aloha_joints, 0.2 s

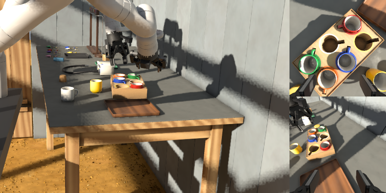R joints -26 52 -50 76 -13 43 71, 690 -119 184, 24 73 -64, 92 -38 -9, 72. L joints 6 34 3 84 -15 52 53, 626 233 126, 17 -19 -97, -75 -66 0, 83. Camera 347 -1595 502, 21 94 -28, 98 -20 5
[0.100, 0.598, 0.048, 1.467, -0.267, 0.906, 0.930, 0.97, -0.451, 0.910, -0.866, 1.331, -0.234, 0.754, 1.241, 0.85]

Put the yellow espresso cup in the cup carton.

[0.076, 0.570, -0.011, 1.523, -0.255, 0.903, 1.063, 0.97, -0.451, 0.910, -0.865, 1.331, -0.234, 0.753, 1.240, 0.85]
